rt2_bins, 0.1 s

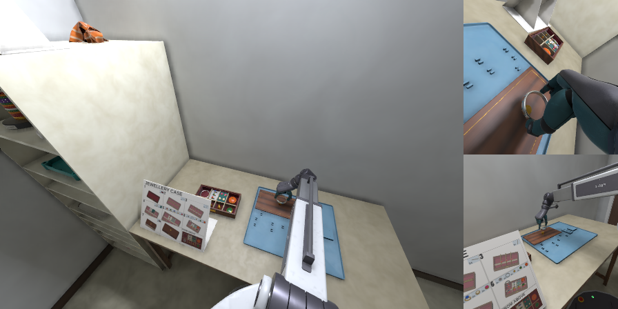R 559 -288 91, -2 -4 -100, 43 90 -5, 37, tips 15 6 122, 15 84 123, 7 32 69, -8 29 64, -17 31 57. Base. Camera 37 151 934, 76 -17 -63, -22 -98 0

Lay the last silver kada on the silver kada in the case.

0 135 146 128 128 129 136 196 128 128 128 128 128 128 128 128 128 128 128 128 128 128 128 128 128 128
